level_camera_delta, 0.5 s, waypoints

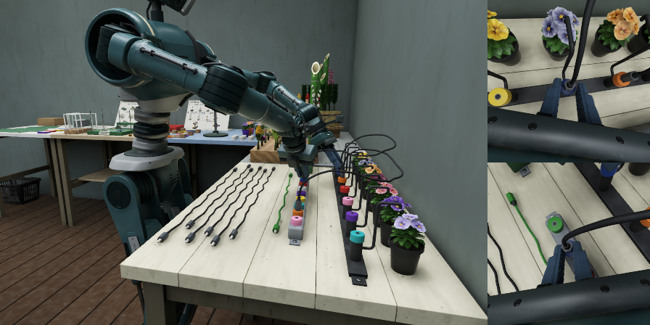R 196 257 956, 32 81 49, 83 1 -56, 14. L 329 238 1013, 49 80 -34, -55 -2 -83, 23. Base. Camera 322, 0 22 97, 100 0 0

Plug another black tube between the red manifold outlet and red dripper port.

R500498501501500500515 L500501500500500500499
